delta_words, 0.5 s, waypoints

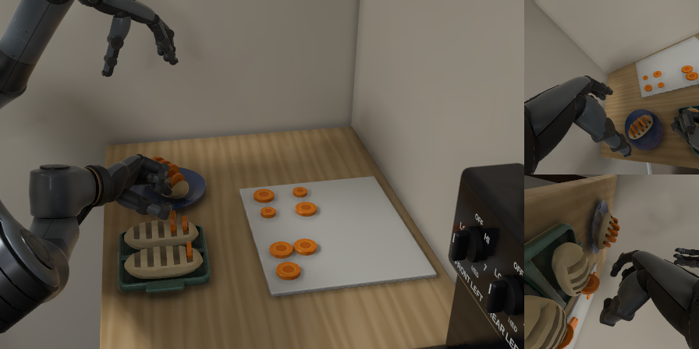R -151 640 1034, 89 44 11, -8 -7 99, 28, tips 17 16 108, 27 76 109, 6 44 75, -13 40 66. L -213 450 1177, 0 100 0, -83 0 -56, 96, tips 17 13 122, 29 -106 123, 6 -107 125, -18 -107 121. Base. Camera 1637, 0 50 87, 100 0 0

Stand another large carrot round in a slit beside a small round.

R right 55 down 2 away 47 tipaway 1 cw 16 tipleft 28 open 1t500499500i500502500m500500500r500500500 L right 0 B500500500
